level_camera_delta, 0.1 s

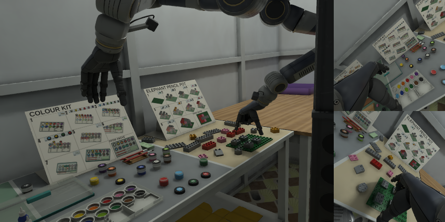R 321 338 1050, 0 100 0, -65 0 76, 72, tips 15 -12 123, 15 106 123, 6 44 75, -10 40 66, -22 39 59. L -149 91 629, 0 100 0, 66 0 -75, 96, tips 15 12 123, 21 -106 124, 4 -106 125, -13 -107 122, -28 -104 102. Base. Camera 422, -2 21 98, 100 9 0

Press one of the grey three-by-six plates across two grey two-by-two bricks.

R497489505500500500495t500504501i500490502m500500499r500500500l500500500 L500500500t500500500 B500500500
